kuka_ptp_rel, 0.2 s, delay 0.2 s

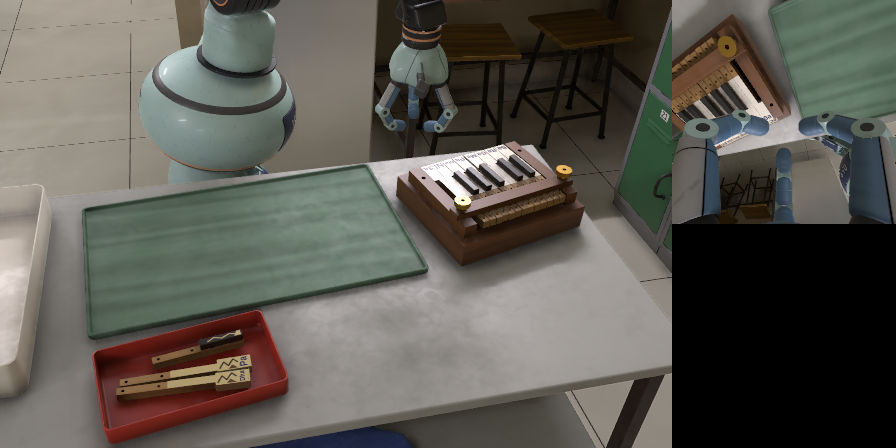R joints 49 16 106 9 51 156, 292 -346 187, 1 -1 -100, -86 50 -1, 37, tips 0 -27 132, 23 13 132, -23 13 133. Torso joints 251. Base. Camera 192 -1398 818, -2 78 -63, 100 4 1

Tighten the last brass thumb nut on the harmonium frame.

PTP_REL {A1 0.22, A2 -2.17, A3 2.25, A4 0.04, A5 -0.05, A6 -0.25}
